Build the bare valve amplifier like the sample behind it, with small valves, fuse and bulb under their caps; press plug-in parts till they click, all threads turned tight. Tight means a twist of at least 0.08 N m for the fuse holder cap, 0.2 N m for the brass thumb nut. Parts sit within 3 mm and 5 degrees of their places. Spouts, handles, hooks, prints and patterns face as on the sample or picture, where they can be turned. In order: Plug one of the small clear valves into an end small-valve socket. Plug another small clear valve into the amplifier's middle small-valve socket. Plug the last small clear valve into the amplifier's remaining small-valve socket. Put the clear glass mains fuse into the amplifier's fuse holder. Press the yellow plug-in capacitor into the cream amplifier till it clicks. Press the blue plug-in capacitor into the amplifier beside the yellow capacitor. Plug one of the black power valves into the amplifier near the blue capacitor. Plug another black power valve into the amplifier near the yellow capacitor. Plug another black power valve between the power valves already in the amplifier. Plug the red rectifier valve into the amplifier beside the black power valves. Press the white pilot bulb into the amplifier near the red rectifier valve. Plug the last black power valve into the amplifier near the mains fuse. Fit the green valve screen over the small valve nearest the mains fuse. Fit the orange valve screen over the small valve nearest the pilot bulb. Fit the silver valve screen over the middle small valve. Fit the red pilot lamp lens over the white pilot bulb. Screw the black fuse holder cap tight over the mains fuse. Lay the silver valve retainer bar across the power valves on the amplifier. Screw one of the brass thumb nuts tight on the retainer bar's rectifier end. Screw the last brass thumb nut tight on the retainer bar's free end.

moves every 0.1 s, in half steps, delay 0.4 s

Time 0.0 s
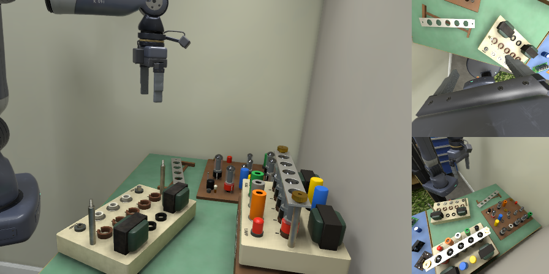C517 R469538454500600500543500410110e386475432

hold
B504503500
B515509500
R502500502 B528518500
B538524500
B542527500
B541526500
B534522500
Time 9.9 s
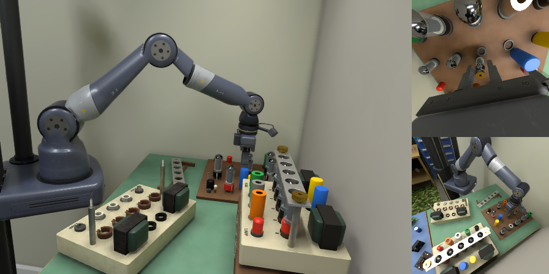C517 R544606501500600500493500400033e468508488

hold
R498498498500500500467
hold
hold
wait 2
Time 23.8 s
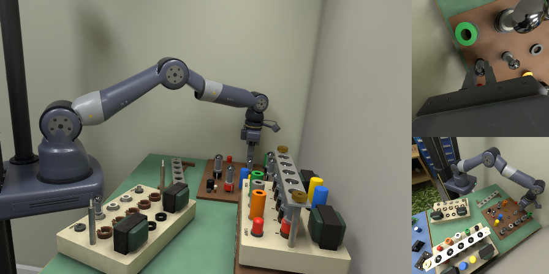C517 R553608530500600500490500401019e476526503

R498466500
R489444488
R474426470
R454424451500502500500
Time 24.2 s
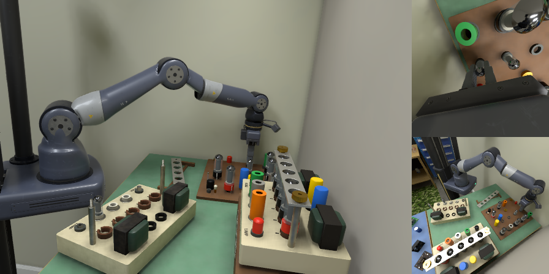C517 R553608530500600500490500401019e476526503

R440438437
R433456428500504502500
R430466424500506502500
R426472419498506500500
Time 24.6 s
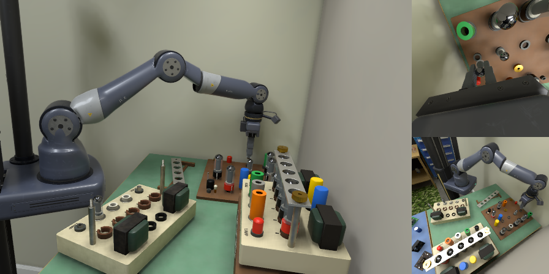C517 R551597528500600500490500401019e472518501

R424476419498508500500
R424478421500508502500
R426478421500508502500
R426478419500508500500
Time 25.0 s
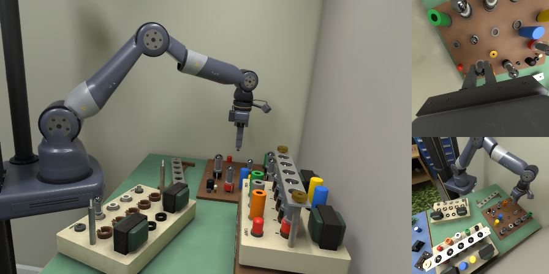C517 R537587513500600501487501401019e459499492

R426480419500508500500
R428480423498508502500
R426480421498508502500
R426480419500508500500
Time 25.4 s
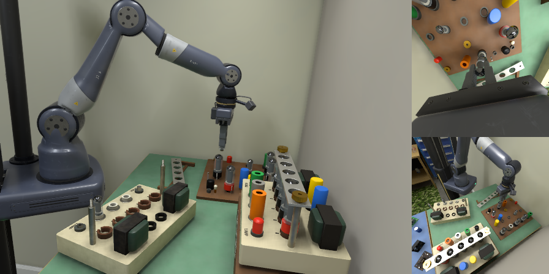C517 R521582495500600500481500402019e444487483

R428480421500508500500
R428478423498508502500
R428478421498508502500
R428480421500508502500
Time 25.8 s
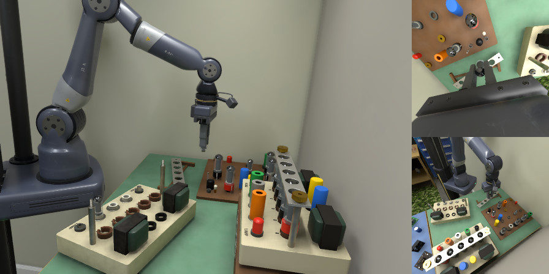C517 R505577478500600500475500403019e429479476

R430480422500508500500
R430480422498508500500
R428480419498508502500
R428486419500508502500
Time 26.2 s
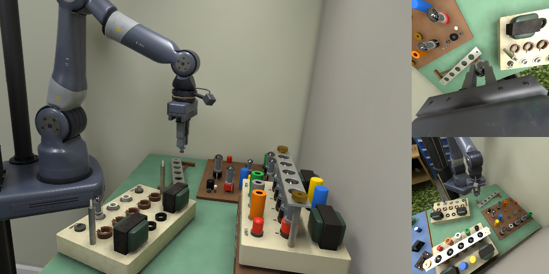C517 R489573460500600500469500405019e414475473

R430496420500508502500
R432514422498508502500
R435536427498506502500
R448560438498504500500
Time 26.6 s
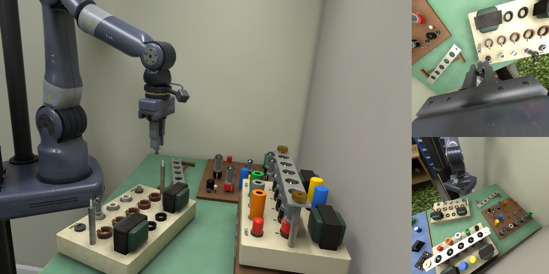C517 R473568443501600500463500407019e402474474

R462584454498504500500
R478588473
R490576486
R497550495
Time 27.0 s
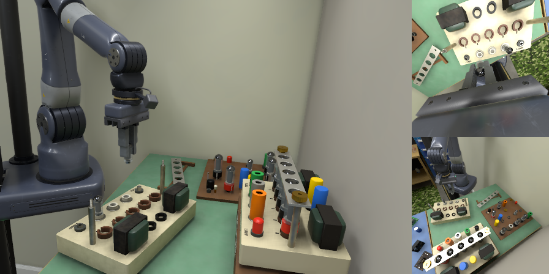C517 R458572426500600500458500409019e399474474

R500522498
R500504500
hold
hold
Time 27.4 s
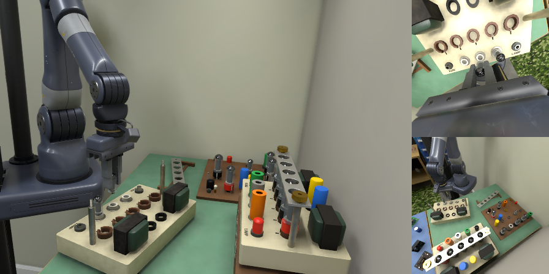C517 R452589419500600500456500410019e407475466

hold
hold
R502500500
hold
R502500500
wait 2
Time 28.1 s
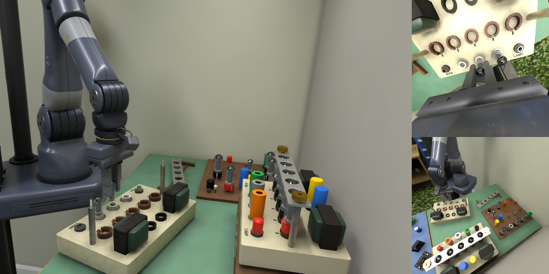C517 R452592419501600499457500410019e408475464

R502508502502502500500
R502518502
R502520502502500500500
R500518502
R500518500
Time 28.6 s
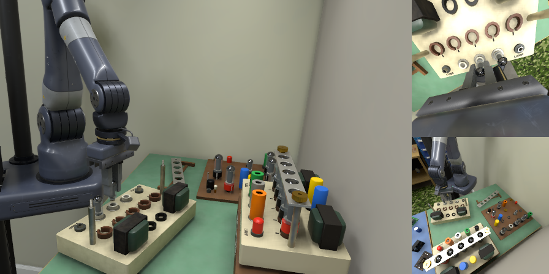C517 R452592419501600499457500410019e409475464

R500520500
R500522500
R500528502
R500530502
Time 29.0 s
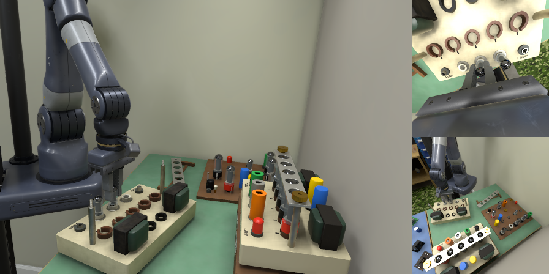C517 R452596420500600501456501410019e411476462

hold
hold
R500520502
R500510502
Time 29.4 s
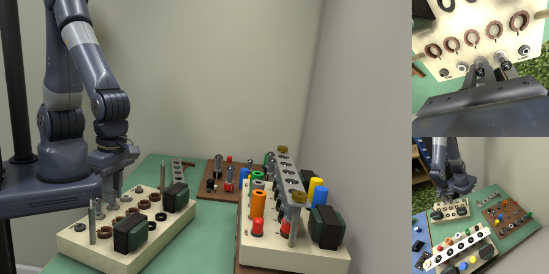C517 R452597420500600500456500410019e412476461

R500502502
R500498500
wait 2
R500496500500500500514
hold
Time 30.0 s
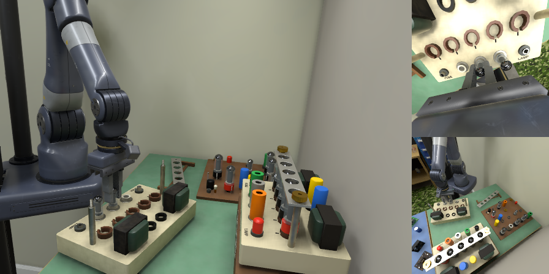C517 R452597420500600500456500410019e412476461

hold
hold
hold
hold
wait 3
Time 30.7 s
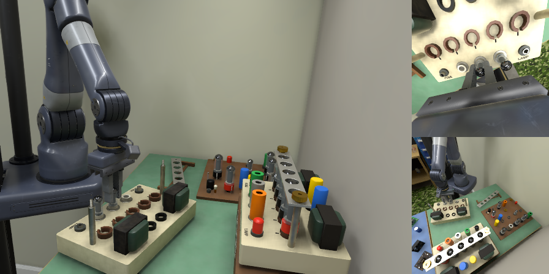C517 R452597420500600500456500410021e412476461

hold
R500496502
R500474502
R502446502
R511422510
R523412521
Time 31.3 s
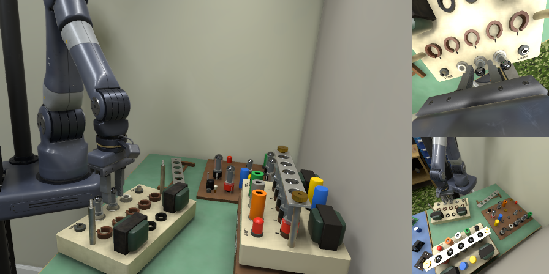C517 R452597420500600500456500410033e412476461

R545424540
R563450559
R575474571
R577490573502500500500
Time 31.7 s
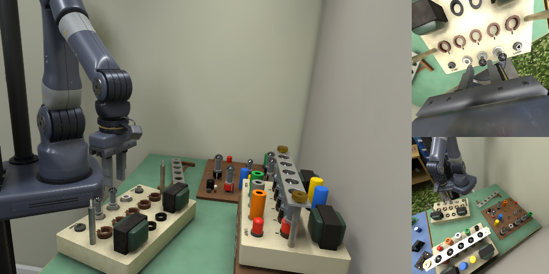C517 R454583421500600500456500410033e406474468

R580502576
R578508575
R580510576
R580512576
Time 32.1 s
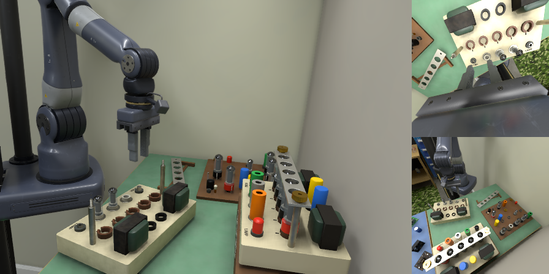C517 R468573435500600500456500410033e402474473

R580512576
R580512576
R580512576
R580512576
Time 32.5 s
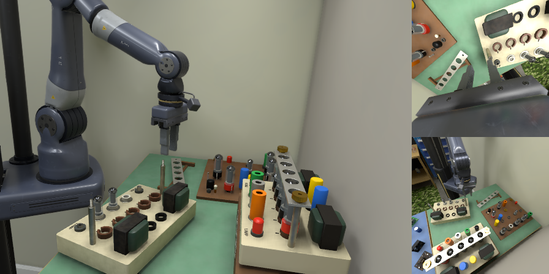C517 R485575451500600500456500410033e411475471

R578512575
R578512575
R580512576
R579510573
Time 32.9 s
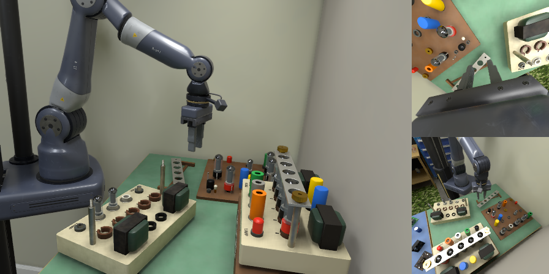C517 R503577468499600500456500410033e425478473

R579510573
R579512573
R579516573
R577520573
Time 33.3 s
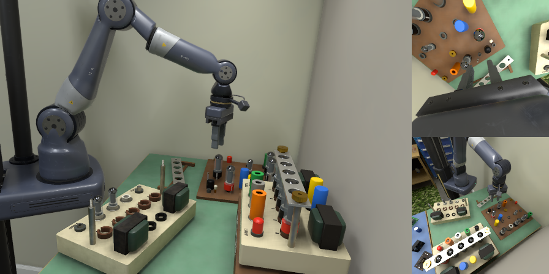C517 R520579485500600500456500410033e441484478

R575530571
R566540564
R548548547
R527548526
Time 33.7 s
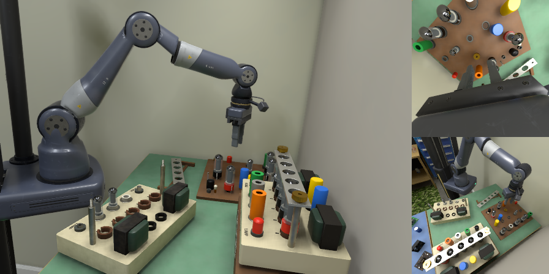C517 R537583501500600500456500410033e456495485

R511530510500500498500
hold
hold
hold
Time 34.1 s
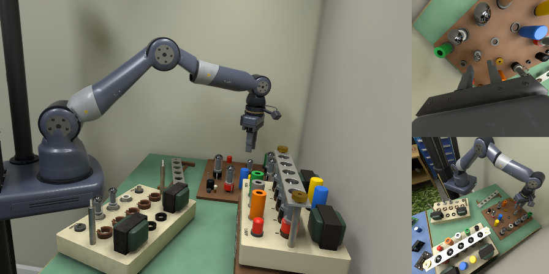C517 R550592514499600500456500410033e469511493

hold
hold
hold
R496498497
hold
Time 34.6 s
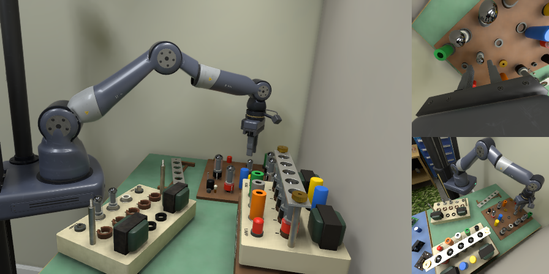C517 R551595514500600500456500410033e471514494

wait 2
R500516500
R502534500
R500546500
R500544500
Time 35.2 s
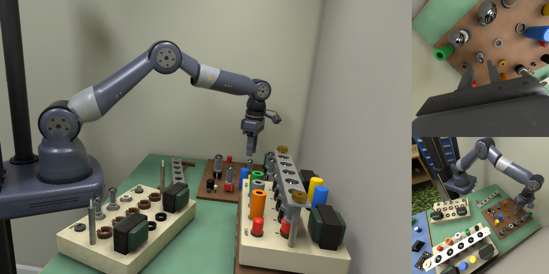C517 R551595514500600500456500410033e471513494

R498538500
R498530498
R498516498
hold
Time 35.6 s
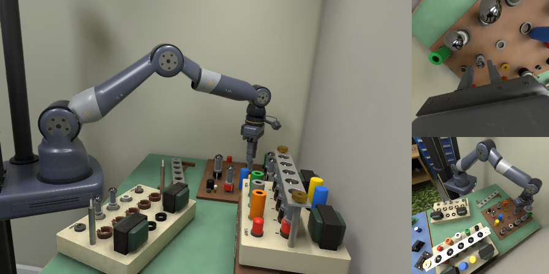C517 R551601514500600500456500410033e472516494

R498498500
hold
R498498500500500500467
hold
